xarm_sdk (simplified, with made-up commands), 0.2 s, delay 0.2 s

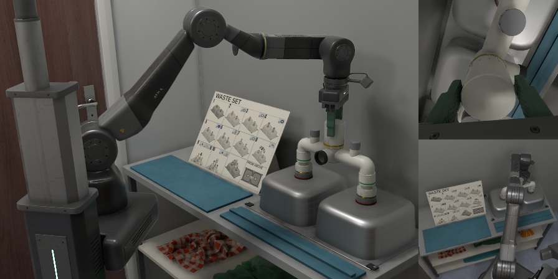R 311 -630 294, 0 1 -100, -97 25 0, 63. Base. Camera -1185 -648 781, 91 24 -33, 24 -97 -5
arm.set_servo_cartesian([311.3, -629.8, 293.5, 179.8, 0.3, -104.4])
arm.set_gripper_position(484)
base.move(0.0, 0.0, 0.0)

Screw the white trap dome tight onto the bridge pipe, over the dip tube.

arm.set_servo_cartesian([311.2, -629.7, 293.0, 180.2, 0.2, -74.7])
arm.set_gripper_position(321)
